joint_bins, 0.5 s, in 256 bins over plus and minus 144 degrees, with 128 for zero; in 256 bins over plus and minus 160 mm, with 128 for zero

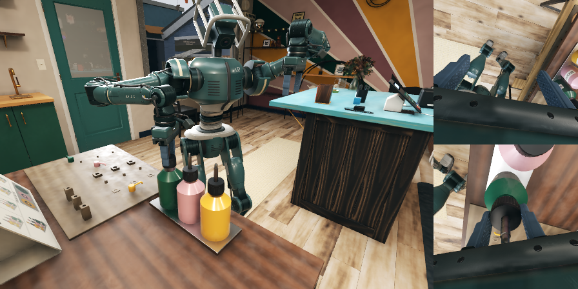R joints 69 75 -68 117 86 -93 165, 386 -341 990, 0 1 -100, 82 -57 -1, 45. L joints 128 38 -101 103 -59 96 -88, 401 142 1194, 0 0 -100, 47 -88 0, 110. Torso joints 435. Base. Camera 1031 -466 1307, -84 39 -38, 42 91 2

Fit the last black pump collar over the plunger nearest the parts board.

128 128 128 128 128 128 128 133 128 128 128 128 128 128 128 255 128 128 128 128
